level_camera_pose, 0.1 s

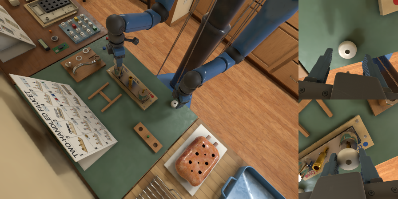R -74 683 518, -1 100 -1, -38 1 92, 43. L 254 763 342, 0 100 0, -24 0 97, 63. Base. Camera 1702, 12 91 40, 99 -13 0
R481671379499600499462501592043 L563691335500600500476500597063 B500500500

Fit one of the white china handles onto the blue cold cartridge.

R482672379500600500462500592032 L563691336
